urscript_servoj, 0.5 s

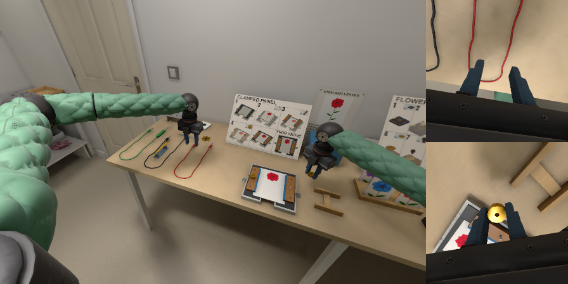R joints 69 33 -74 93 72 -94 -88, 833 -111 90, 1 0 -100, -59 -81 -1, 26. L joints 91 65 -100 103 88 -81 -139, 756 444 137, 0 0 -100, 4 -100 0, 41. Torso joints 706. Base. Head 25 35. Camera 145 41 661, 74 35 -58, 42 -91 0
servoj([1.2010, 0.5795, -1.2874, 1.6193, 1.2534, -1.6439, -1.5286]) # right
rq_move(194) # right
servoj([1.5880, 1.1294, -1.7470, 1.7928, 1.5352, -1.4074, -2.4332]) # left
rq_move(161) # left
set_torso([0.706])
set_base([0.000, 0.000, 0.0000])
set_head([0.4373, 0.6121])

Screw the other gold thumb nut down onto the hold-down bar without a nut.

servoj([1.1595, 0.5360, -1.2943, 1.7475, 1.2237, -1.6759, -1.2799]) # right
rq_move(220) # right
servoj([1.5882, 1.1277, -1.7472, 1.7924, 1.5347, -1.4082, -2.4318]) # left
set_base([0.000, 0.000, 0.0002])
